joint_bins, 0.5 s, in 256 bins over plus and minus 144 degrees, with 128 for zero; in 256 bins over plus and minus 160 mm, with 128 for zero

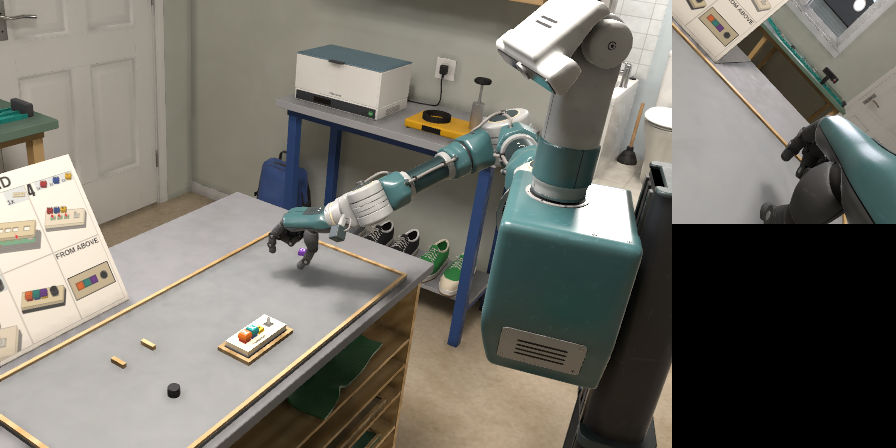R joints 85 79 -110 123 15 -48 80, 525 -296 79, 31 -8 -95, 95 -1 31, 32, tips 15 14 124, 15 79 125, 6 43 74, -10 40 66, -21 39 59. Torso joints 659. Base. Camera 90 878 762, 25 -87 -43, -95 -31 8

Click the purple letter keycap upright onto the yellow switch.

134 130 128 107 178 138 76 87 128 128 128 128 128 128 128 128 128 128 128 128 128 128 128 132 128 128 128
